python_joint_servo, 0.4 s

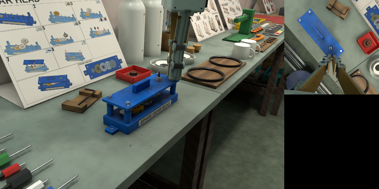R joints -13 56 102 0 22 -31, 791 181 93, 0 0 -100, 70 -71 0, 7. Torso joints 233. Base. Camera 464 774 331, 53 -73 -42, -80 -60 4
arm.servo_j([-0.232, 0.973, 1.784, 0.007, 0.381, -0.550])
arm.gripper.move(0.007)
torso.move(0.233)
base.move(0.000, 0.000, 0.000)

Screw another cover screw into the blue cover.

arm.servo_j([-0.233, 0.976, 1.777, 0.000, 0.392, 0.110])
